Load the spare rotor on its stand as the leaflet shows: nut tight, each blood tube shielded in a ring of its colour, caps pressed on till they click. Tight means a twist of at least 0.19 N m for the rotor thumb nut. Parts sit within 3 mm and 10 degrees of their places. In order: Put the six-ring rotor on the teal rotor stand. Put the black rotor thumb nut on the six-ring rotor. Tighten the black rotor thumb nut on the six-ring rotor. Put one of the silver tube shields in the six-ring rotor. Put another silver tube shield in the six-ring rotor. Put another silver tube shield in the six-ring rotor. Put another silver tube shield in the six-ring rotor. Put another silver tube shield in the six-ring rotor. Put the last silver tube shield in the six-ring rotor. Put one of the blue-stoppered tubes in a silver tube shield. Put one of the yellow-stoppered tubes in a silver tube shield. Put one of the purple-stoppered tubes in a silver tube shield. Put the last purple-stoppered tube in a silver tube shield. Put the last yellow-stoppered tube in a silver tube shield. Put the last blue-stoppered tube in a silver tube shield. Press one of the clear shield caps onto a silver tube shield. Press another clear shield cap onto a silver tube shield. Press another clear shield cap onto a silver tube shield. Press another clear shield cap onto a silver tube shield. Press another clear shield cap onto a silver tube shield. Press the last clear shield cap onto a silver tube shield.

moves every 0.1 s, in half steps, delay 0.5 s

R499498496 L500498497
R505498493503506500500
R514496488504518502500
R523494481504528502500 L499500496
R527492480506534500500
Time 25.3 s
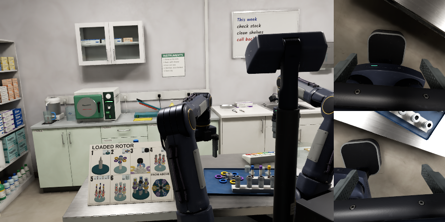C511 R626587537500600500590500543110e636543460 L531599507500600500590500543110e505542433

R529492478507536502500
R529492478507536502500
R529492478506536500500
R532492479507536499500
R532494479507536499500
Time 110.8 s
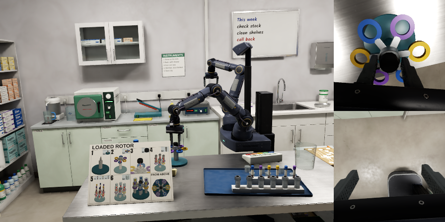C511 R602568906498596528600500507110e658531837 L508640681500600500403500522040e577555708

L501500502498390501500
L503500500498398501500
L503498500500440500500
L503498500500480500500
hold
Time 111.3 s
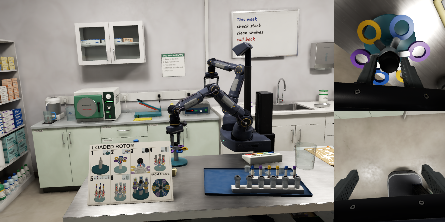C511 R602568905498596528600500507110e658531837 L508640681500600500430500428040e574556714

L502498499500500500482
hold
hold
hold
hold
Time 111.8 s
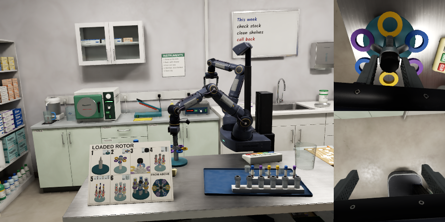C511 R602568905498596528600500507110e658531837 L508640681500600500482500402040e572556719

hold
hold
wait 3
L503500500500510500500
L503500500500546500500
L503500500500580500500
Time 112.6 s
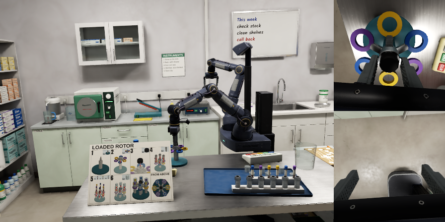C511 R602568906498596528600500507110e658531837 L508640681500600500482500402032e572557719

L503500500500594500500
L503500500500596500500
L503500500500598500500
L502500499500598500500
L502500499500596500500
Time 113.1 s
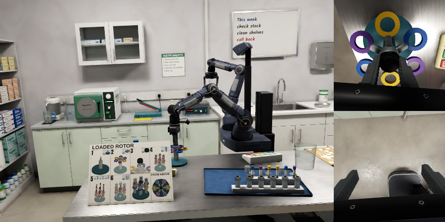C511 R602568906498596528600500507110e658531837 L508640681500600500468500405030e573556718

L502500499500598500500
L502500499500598500500
L502500499500596500500
L502500499500598500500
L502500499500600500500
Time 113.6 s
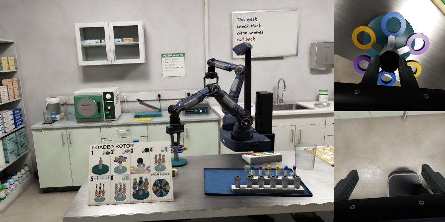C511 R602568906498596527600500507110e658531837 L508640681500600500406500466030e575555712

L502500499500598500500
L502500499500594500500
L502500499500578500500
L502500499500562500500
L502500499500548500500
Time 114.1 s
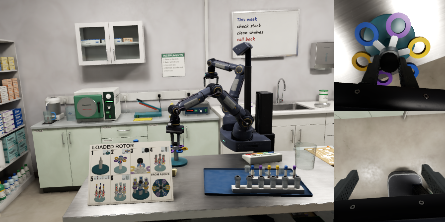C511 R602568906498596527600500507110e658531837 L508640681500600500415500553030e578555706

L502500499500540500500
L502500499500534500500
L502500499500530500500
L502500499500526500500
L502500499500524500500
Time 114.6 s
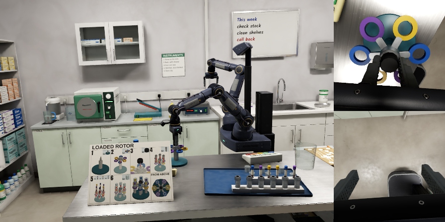C511 R602568906498596527600500507110e658531837 L508640681500600500477500597030e579556702

L502500499500520500500
L502500499500514500500
L502500499500508500500
hold
hold
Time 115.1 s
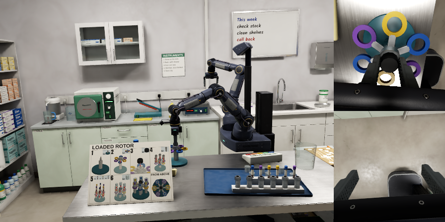C511 R602568906498596528600500507110e658531837 L508640681500600500508500600030e580556700

L502500499500500500516
hold
hold
hold
L501498502
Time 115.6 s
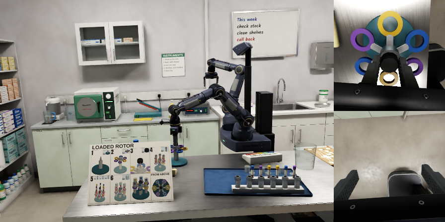C511 R602568906498596528600500507110e658531837 L508640681500600500518500598030e580556699

hold
L504492502
L503476500
L503454497
L511436488498496501500
L522432474500490503500
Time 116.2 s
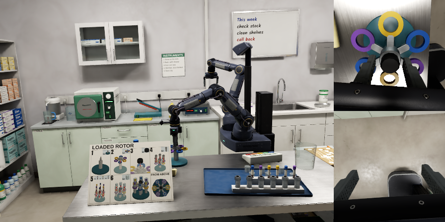C511 R602568905498596528600500507110e658531837 L508640680500600500518500598046e580556699

L538454449501480504500
L554482428501470504500
L563502416501466504500
L564508412500466506500
L567508409500464506500
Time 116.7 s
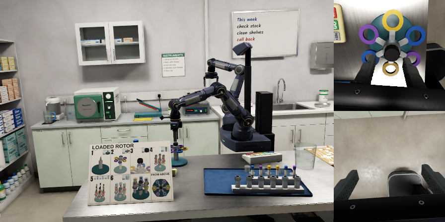C511 R602568905498596528600500507110e658531837 L509629679499600500516500599046e582553700

L569508408500464506500
L566510411498466507500
L569510408497464505500
L566510411497464505500
L566508411497464505500
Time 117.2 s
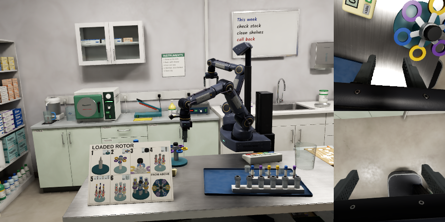C511 R602568905498596528600500507110e658531837 L522627661495600500492500600046e593548694

L567508409497464505500
L567508409497466505500
L569510408495464504500
L567510409494464505500
L567510409494464505500
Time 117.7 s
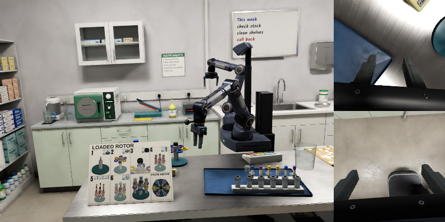C511 R602568905498596528600500507110e658531837 L541630633490599495456500590046e601548688

L567510409495464504500
L567508409495466504500
L567510409494466502500
L567510412493466504500
L562512419493466504500
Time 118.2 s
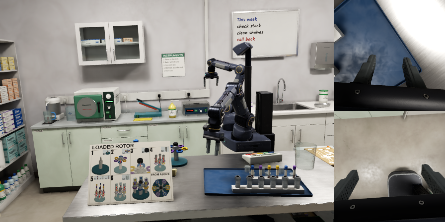C511 R602568905498596528600500507110e658531837 L559633608488599488429500570046e604552681

L554518431494472502500
L537526451496480501500
L522530474
L509526492498496501500
L503514500
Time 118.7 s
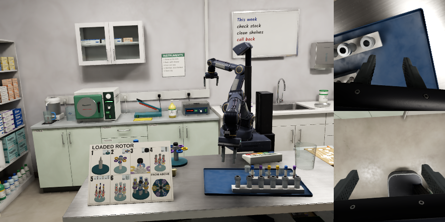C511 R602568905498596528600500507110e658531837 L577636583490598480410500544046e606563669

hold
hold
hold
hold
L500496503
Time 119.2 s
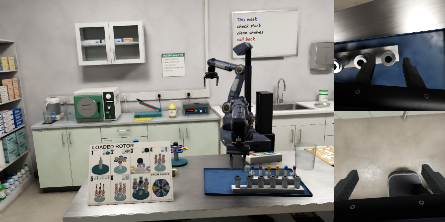C511 R602568905498596528600500507110e658531837 L583643574492597477405500531046e607572662

L498496504
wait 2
L503500503
L503512503
L504524502
L504534502
L504536502
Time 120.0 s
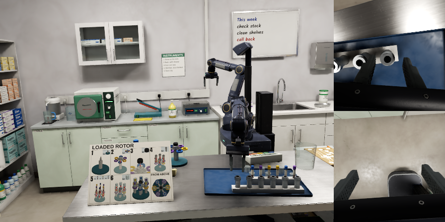C511 R602568905498596528600500507110e658531837 L583643574492597477405500532046e607572662

L503532503
L501522502
L500510503
hold
hold
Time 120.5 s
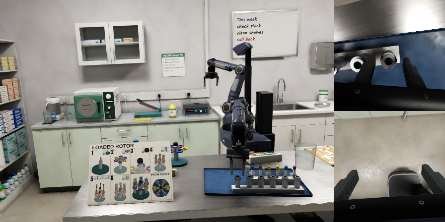C511 R602568905498596528600500507110e658531837 L583649574492597477405500532046e607573662

L501496502500500500481
hold
hold
hold
hold
hold
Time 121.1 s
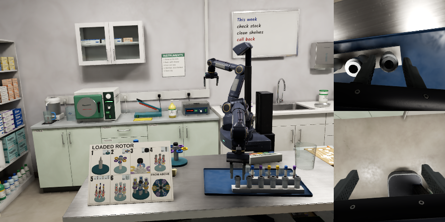C511 R602568905498596528600500507110e658531837 L583653574492597477405500532046e606575661

hold
L501498502500500500496
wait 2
L501478502
L501454504
L499426511
L494414524500502500500
L486420548499506498500
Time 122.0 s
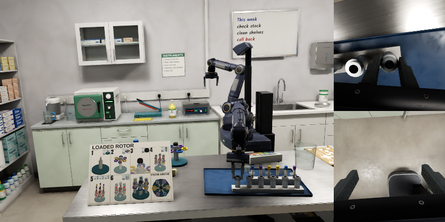C511 R602568905498596528600500507110e658531837 L584653574492597477405500532031e606575661

L477442575500510500500
L470462595500512500500
L468476605500512500500
L466482609502514499500
L467484604502514499500
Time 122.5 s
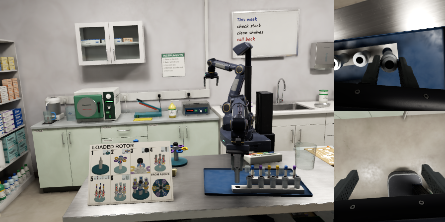C511 R602568905498596528600500507110e658531837 L583640576492597477405500532031e607569664

L465484605500514500500
L467484604501512502500
L468484605503512500500
L468484605502514499500
L467484606500514500500
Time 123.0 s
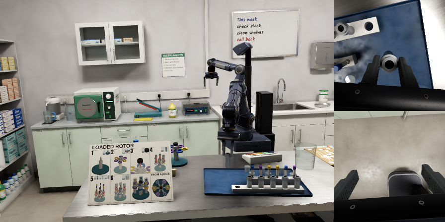C511 R602568905498596528600500507110e658531837 L575630600490597477409500542031e610548682

L467484606500512500500
L467484604502512499500
L466484602503514500500
L458484603501514502500
L453484600500514500500
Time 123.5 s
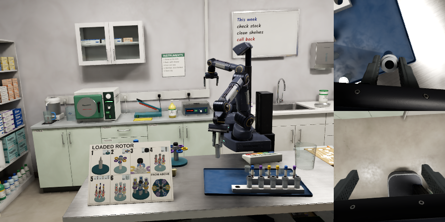C511 R602568905498596528600500507110e658531837 L567627626488597479415500552031e619537695

L442484593502514499500
L432484586500514500500
L422484578500514500500
L416486568501512502500
L409486556501512502500
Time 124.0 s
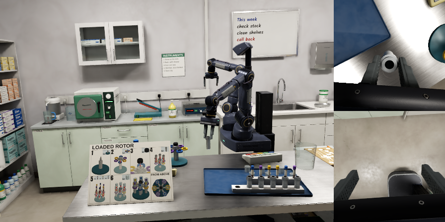C511 R602568905498596528600500507110e658531837 L557623656484597481422500563031e628533701

L405486549500512500500
L403486543500512500500
L403488540501512502500
L406496537501510502500
L416510531498508501500
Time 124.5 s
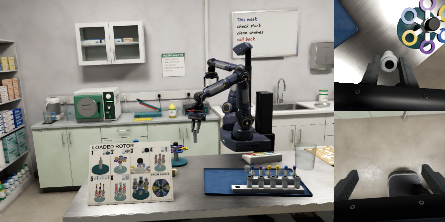C511 R602568905498596528600500507110e658531837 L540619677483597483430501571031e619533703

L440530522498508501500
L466544513
L487542506
L497532503
L502516499
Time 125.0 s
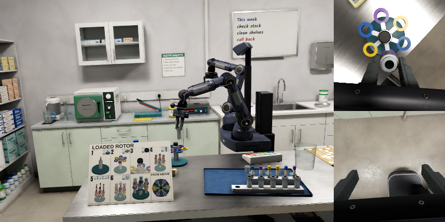C511 R602568906498596528600500507110e658531837 L514616690482597485438500579031e598540706

hold
hold
hold
hold
L503498500
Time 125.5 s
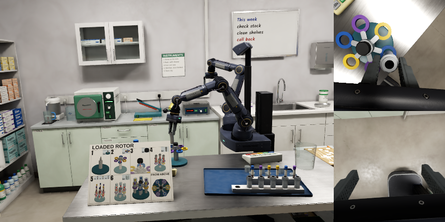C511 R602568905498596528600500507110e658531837 L502626694481597486442500581031e588545708

L504498499
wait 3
L500508497
L499516498
L500520500
L503524500
L503536500
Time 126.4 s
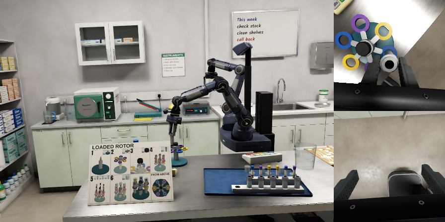C511 R602568906498596528600500507110e658531837 L502626694481597486441500581031e588545708

L502548499
L502550499
L503546500
L503532500
L503520500
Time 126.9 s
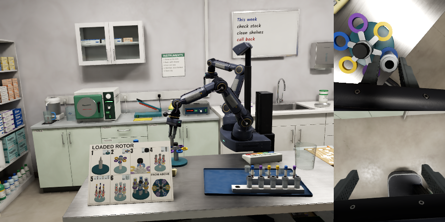C511 R602568906498596528600500507110e658531837 L502632694481597486442500581031e587547708

L503508500
hold
hold
hold
L502500499500500500513
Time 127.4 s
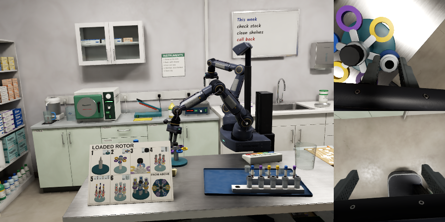C511 R602568906498596528600500507110e658531837 L502644694481597486441500581031e583550707

hold
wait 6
L503500500
hold
L501486502
L500466500
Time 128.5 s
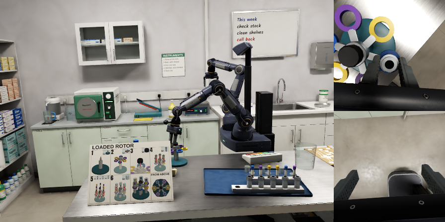C511 R602568906498596528600500507110e658531837 L502644694481597486441500581031e582550707

L506446495
L517430483500498500500
L532436463502494499500
L551462439502490499500
L564484420502486499500
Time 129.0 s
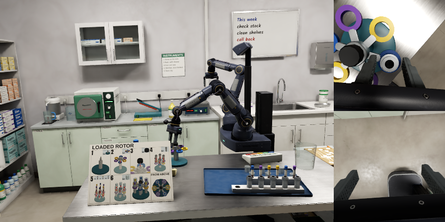C511 R602568906498596528600500507110e658531837 L502643694481597485441500581044e582550707

L571498414502484499500
L571504414500486500500
L571504414500486500500
L573504413502484499500
L573506415502484499500
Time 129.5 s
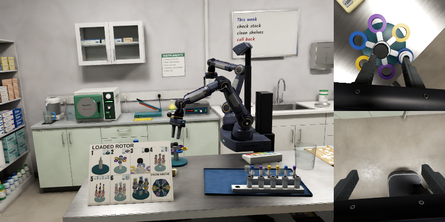C511 R602568906498596527600500507110e658531837 L510629684482597485437500578044e591544705

L573506413502486499500
L573504413500486497500
L571504414500484497500
L573504413500484500500
L574504411500484500500
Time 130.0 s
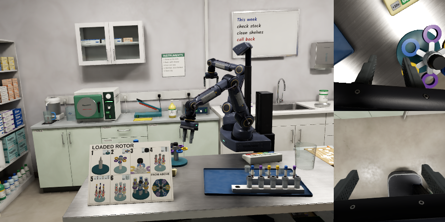C511 R602568905498596528600500507110e658531837 L528631660485597484427500568044e602541698

L573504415500486500500
L571504417502486499500
L573504413502484499500
L570504415502486499500
L573506413500486500500
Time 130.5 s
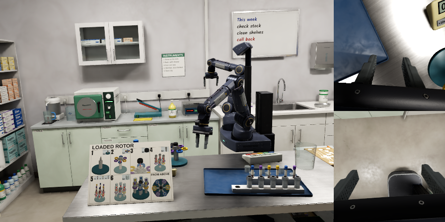C511 R602568905498596528600500507110e658531837 L547632636488598483418500557044e608542692

L573504413500484500500
L573504415500484500500
L573504415500486500500
L571504417502486499500
L570504415502484499500
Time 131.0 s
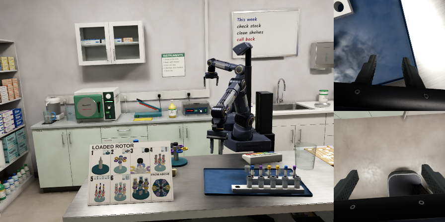C511 R602568905498596528600500507110e658531837 L566634613491598483411500546044e610546685

L571506414500484500500
L562510427500488500500
L549520443500490500500
L532526463
L516528481497496500500
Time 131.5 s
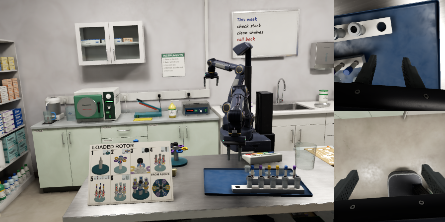C511 R602568905498596527600500507110e658531837 L585635589494598483405500532044e611556673

L506520495
hold
L501500502500500500500
L500498503
hold
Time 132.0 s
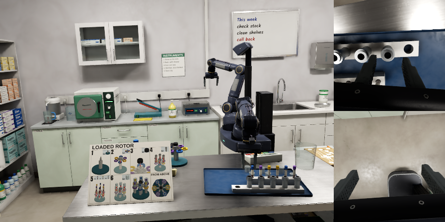C511 R602568905498596528600500507110e658531837 L598641573496599484403500524044e614573659

hold
hold
L500496506
hold
hold
hold
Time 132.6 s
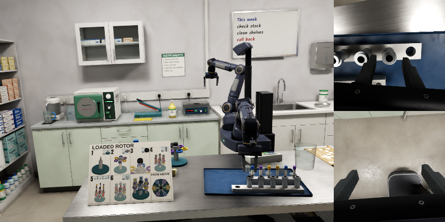C511 R602568905498596528600500507110e658531837 L598643572496598483403500523044e614574659

L501512502
L501526502
L501536502
L501536502
L501532502
L501522504
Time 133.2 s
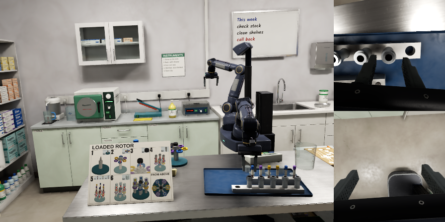C511 R602568905498596528600500507110e658531837 L598643573496598483403500523044e614574659

L500510503
hold
L501496502
L503496503500500500483
hold
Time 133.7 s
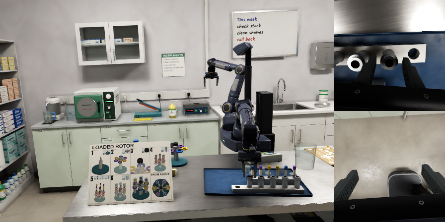C511 R602568905498596528600500507110e658531837 L598652573496599483403500523044e614577658

L501498502
hold
hold
hold
hold
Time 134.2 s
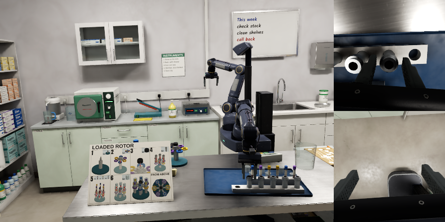C511 R602568905498596528600500507110e658531837 L598653573496598483403500523044e614577658

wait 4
L501500502
hold
hold
L501480502
L500456503
L494424508
L487410519500502500500
L467416538500506500500
L448438557500510500500
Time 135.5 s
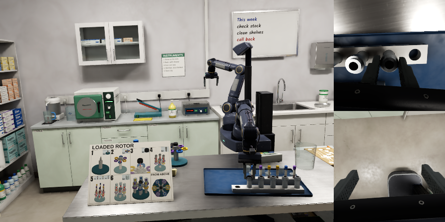C511 R602568905498596528600500507110e658531837 L598653573496598483403500523031e614577658

L433458569500512500500
L427474577500514500500
L426482580500514500500
L425482582500514500500
L424480580500514500500
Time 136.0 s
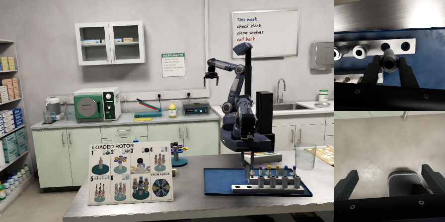C511 R602568905498596528600500507110e658531837 L595636577496598483403500525031e613568663

L425482579502514499500
L425482579501514502500
L425482582501514502500
L426482580500514500500
L425482579500514500500
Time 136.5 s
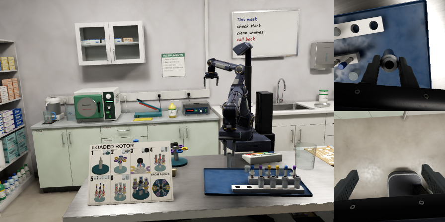C511 R602568905498596528600500507110e658531837 L577629594494598483406500535031e609553676

L427482577500512500500
L425482582500514500500
L428484579503514500500
L427482577501514502500
L424482580500514500500
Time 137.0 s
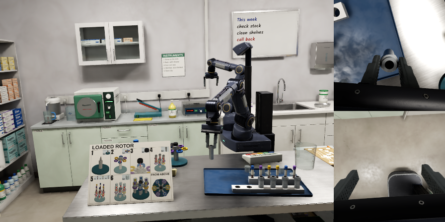C511 R602568905498596528600500507110e658531837 L555624618492598484413500549031e607546686

L424482580500514500500
L425482579500514500500
L426482580500514500500
L428482579501512502500
L425482579501512502500
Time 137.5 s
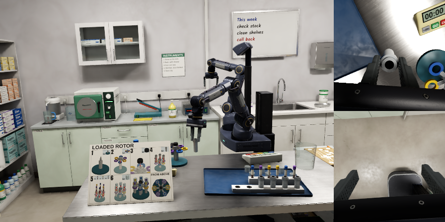C511 R602568905498596528600500507110e658531837 L535620639490598486419500559031e602544693

L427484577500514500500
L428488579500514500500
L437504568498512501500
L451524554500510503500
L466542537501506502500
